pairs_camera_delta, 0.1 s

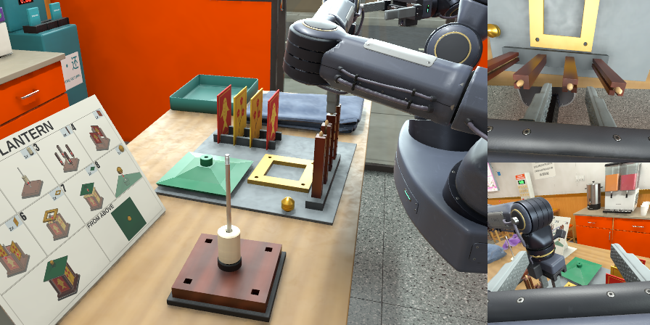R 319 -366 1134, -94 21 -25, -32 -40 86, 110. L 214 -139 1118, 1 89 45, 33 -42 84, 44. Base. Camera 582, -1 -89 -45

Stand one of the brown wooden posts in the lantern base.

R: position x=+0 y=+0 z=+0 rotation rx=+0.1 ry=+0.0 rz=+0.0 | L: position x=+0 y=+22 z=+11 rotation rx=+0.1 ry=+0.0 rz=+0.0
